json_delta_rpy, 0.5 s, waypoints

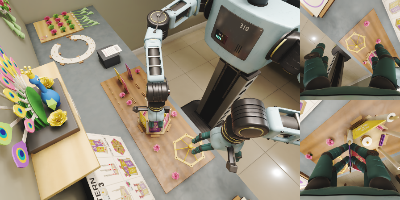R 515 56 120, 1 2 -100, -51 -86 -2, 0, tips 18 -8 131, 19 7 132, -19 8 131, -19 -7 131. L 442 294 249, 0 0 -100, 74 -67 1, 112, tips 19 66 131, 19 -66 131, -19 -66 131, -19 66 131. Base. Camera 709 322 789, -30 -47 -83, -85 53 0

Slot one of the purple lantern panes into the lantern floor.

{"right": {"position": {"x": 0.5, "y": -0.1, "z": 9.5}, "grip": 0.07, "thumb": {"thumb_x": 0.0, "thumb_y": -5.7, "thumb_z": 0.3}, "index": {"index_x": 0.0, "index_y": 5.9, "index_z": 0.4}, "middle": {"middle_x": 0.0, "middle_y": 5.9, "middle_z": 0.5}, "ring": {"ring_x": 0.0, "ring_y": -5.7, "ring_z": 0.4}}, "left": {"position": {"x": 0.1, "y": -0.1, "z": 0.0}}}
